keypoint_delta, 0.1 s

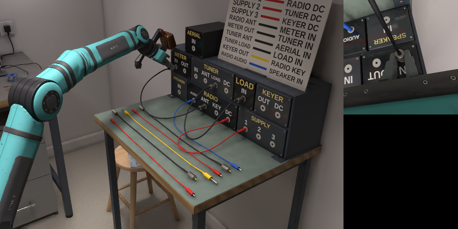R -8 529 1533, 61 68 41, -55 0 83, 17. Camera 688, 0 45 89, 100 1 0

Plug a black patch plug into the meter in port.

R508502506491499514509499486
